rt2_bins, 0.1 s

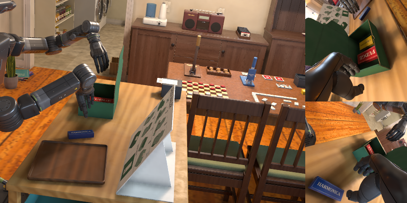R 535 -156 103, 20 8 -98, -34 94 1, 52, tips 14 13 125, 21 80 126, 4 80 125, -13 81 122, -28 83 109. L 523 292 144, 23 8 -97, -35 94 0, 30, tips 15 -24 124, 21 -69 126, 4 -69 125, -12 -70 121, -27 -72 109. Base. Camera 772 -1620 779, 2 93 -38, 99 2 12

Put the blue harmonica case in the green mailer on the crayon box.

0 127 119 120 128 128 131 118 128 128 128 128 128 128 128 128 128 128 128 128 128 128 128 128 128 128 128 128 128 175 128 128 128 128 128 128 128 128 128 128 128 128 128 128 128 128 128 128
